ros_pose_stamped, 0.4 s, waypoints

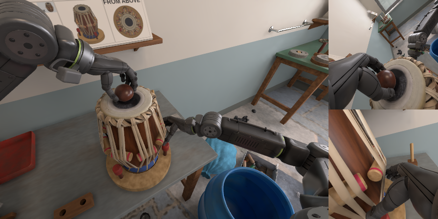R 466 -85 848, -11 81 -57, 99 14 1, 81, tips 13 -11 103, 18 89 104, 3 90 105, -10 90 102, -24 88 85. L 450 9 1073, 7 -12 -99, -50 86 -14, 42, tips 13 -13 104, 18 -66 105, 3 -68 105, -11 -62 102, -24 -62 92. Base. Head -14 43. Camera 133 -21 1290, 71 -18 -68, -24 -97 0
right_pose: {position: {x: 0.4656, y: -0.0848, z: 0.8479}, orientation: {x: -0.581, y: -0.669, z: -0.307, w: 0.348}}
right_gripper: {position: 0.0806}
right_thumb: {thumb_x: 0.0129, thumb_y: -0.0109, thumb_z: 0.1028}
right_index: {index_x: 0.0181, index_y: 0.0890, index_z: 0.1039}
right_middle: {middle_x: 0.0031, middle_y: 0.0897, middle_z: 0.1054}
right_ring: {ring_x: -0.0103, ring_y: 0.0905, ring_z: 0.1022}
right_little: {little_x: -0.0237, little_y: 0.0883, little_z: 0.0855}
left_pose: {position: {x: 0.4498, y: 0.0085, z: 1.0726}, orientation: {x: -0.260, y: 0.963, z: -0.067, w: 0.019}}
left_gripper: {position: 0.0418}
left_thumb: {thumb_x: 0.0128, thumb_y: -0.0127, thumb_z: 0.1043}
left_index: {index_x: 0.0177, index_y: -0.0662, index_z: 0.1054}
left_middle: {middle_x: 0.0030, middle_y: -0.0681, middle_z: 0.1051}
left_ring: {ring_x: -0.0110, ring_y: -0.0624, ring_z: 0.1020}
left_little: {little_x: -0.0235, little_y: -0.0621, little_z: 0.0918}
base: {forward: 0.0000, left: 0.0000, turn_left: 0.000}
head: {pan: -0.245, tilt: 0.748}

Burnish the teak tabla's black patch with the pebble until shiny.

right_pose: {position: {x: 0.4654, y: -0.0840, z: 0.8481}, orientation: {x: -0.581, y: -0.669, z: -0.306, w: 0.348}}
right_thumb: {thumb_x: 0.0131, thumb_y: -0.0107, thumb_z: 0.1029}
right_index: {index_x: 0.0181, index_y: 0.0888, index_z: 0.1040}
right_middle: {middle_x: 0.0031, middle_y: 0.0895, middle_z: 0.1056}
right_ring: {ring_x: -0.0102, ring_y: 0.0904, ring_z: 0.1022}
right_little: {little_x: -0.0238, little_y: 0.0878, little_z: 0.0860}
left_pose: {position: {x: 0.4340, y: 0.0341, z: 1.0698}, orientation: {x: -0.259, y: 0.963, z: -0.066, w: 0.018}}
left_gripper: {position: 0.0268}
left_thumb: {thumb_x: 0.0136, thumb_y: -0.0446, thumb_z: 0.0944}
left_index: {index_x: 0.0175, index_y: -0.0475, index_z: 0.1014}
left_middle: {middle_x: 0.0035, middle_y: -0.0553, middle_z: 0.1022}
left_ring: {ring_x: -0.0105, ring_y: -0.0581, ring_z: 0.1012}
left_little: {little_x: -0.0234, little_y: -0.0620, little_z: 0.0918}
